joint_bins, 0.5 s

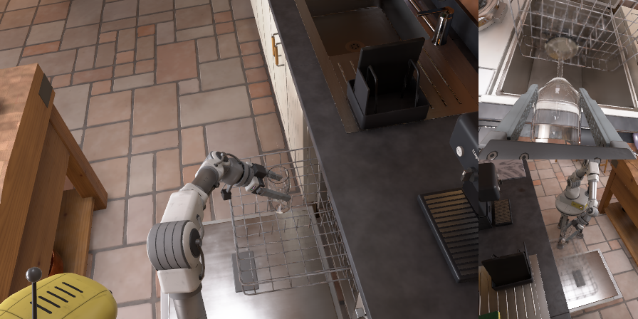R joints -52 31 -20 92 -43 53 98, 565 208 345, 56 -44 -70, 61 79 0, 68. Torso joints 75. Camera -34 -260 1386, 45 47 -76, 61 -78 -12

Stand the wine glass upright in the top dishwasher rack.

124 175 122 131 127 105 175 204 128
